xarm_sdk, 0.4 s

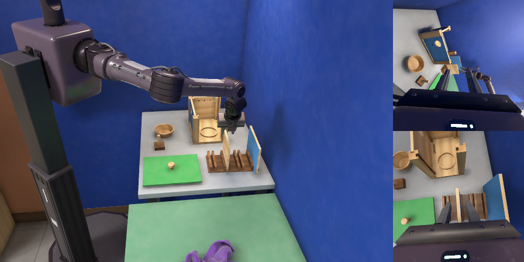R 433 -536 1036, 34 32 -88, 68 -74 0, 35. L 378 -32 1182, 47 -83 -29, -4 -35 94, 40. Base. Camera -538 -1111 1766, 66 51 -55, 62 -79 2
right.set_servo_cartesian([433.2, -536.3, 1035.6, -179.8, -28.0, 42.4])
right.set_gripper_position(268)
left.set_servo_cartesian([377.7, -31.9, 1181.7, 107.4, -11.4, 25.9])
left.set_gripper_position(310)
base.move(0.0, 0.0, 0.0)

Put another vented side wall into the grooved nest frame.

right.set_servo_cartesian([432.2, -535.5, 1022.8, -179.9, -27.9, 42.1])
left.set_servo_cartesian([377.2, -31.8, 1181.9, 107.4, -11.4, 25.9])
base.move(0.1, 0.1, 0.0)
